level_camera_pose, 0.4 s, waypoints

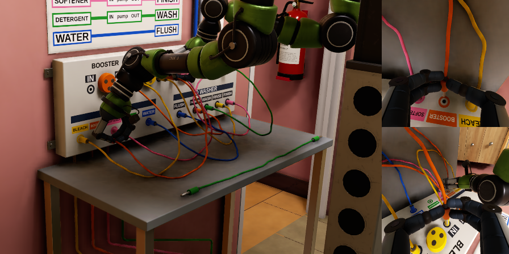R -41 294 1447, -63 71 -32, -44 -66 -61, 4, tips 0 -10 126, 12 10 130, -12 12 132. L -199 461 1361, -11 96 26, -72 10 -69, 4, tips 0 9 126, 12 -10 130, -12 -13 132. Base. Camera 530, 1 29 96, 100 -4 0
R490574612437571468456434439004t500500500i500500500m500500500 L450615590489596526428510431004t500500500i500500500m500500500 B500500500

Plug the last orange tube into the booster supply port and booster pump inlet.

R490573612437571468456434439000t500514491i500487492m500484489 L450615591486595527430510429000t500487492i500513492m500516490
